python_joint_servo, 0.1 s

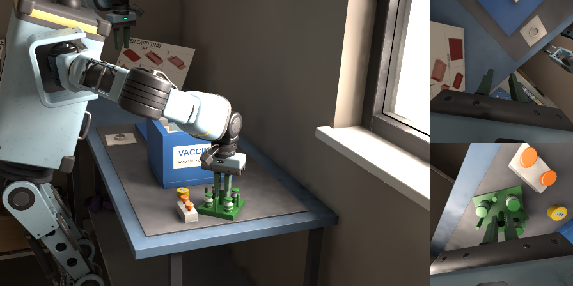R joints 116 73 -123 108 -96 65 -14, 405 -427 54, 0 0 -100, -76 66 0, 15. L joints 134 85 -89 133 111 -108 -7, 295 372 319, 0 0 -100, -85 -52 0, 34. Torso joints 472. Base. Camera -97 -1655 715, 34 87 -36, 94 -35 3
right.servo_j([2.022, 1.275, -2.150, 1.879, -1.669, 1.137, -0.243])
right.gripper.move(0.015)
left.servo_j([2.339, 1.475, -1.546, 2.314, 1.941, -1.886, -0.121])
left.gripper.move(0.034)
torso.move(0.472)
base.move(0.000, 0.000, 0.000)

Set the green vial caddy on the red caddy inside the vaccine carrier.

right.servo_j([2.044, 1.289, -2.135, 1.896, -1.660, 1.171, -0.245])
right.gripper.move(0.000)
left.servo_j([2.339, 1.477, -1.545, 2.315, 1.942, -1.887, -0.122])
